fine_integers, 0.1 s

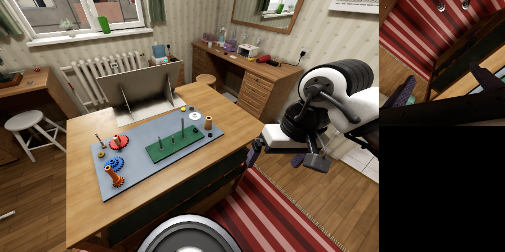R 453 -219 213, 0 0 -100, 0 100 0, 110. Base. Head 0 44. Camera 252 0 543, 72 0 -70, 0 -100 0
45271,-21943,21343,-8,-31414,4,11000,0,0,0,-11,7705

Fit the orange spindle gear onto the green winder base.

45293,-21932,21336,-12,-31419,-1,11000,2248,-2804,727,-17,7705
